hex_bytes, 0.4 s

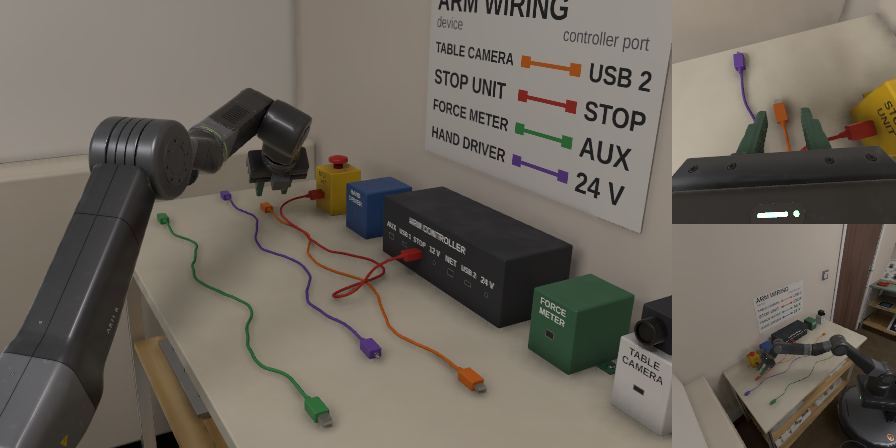R -130 416 1335, -20 70 69, 96 0 28, 40. Base. Camera 473, 0 35 94, 100 0 0

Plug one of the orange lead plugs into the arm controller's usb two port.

7FE7C78648337F17B9A32800800800
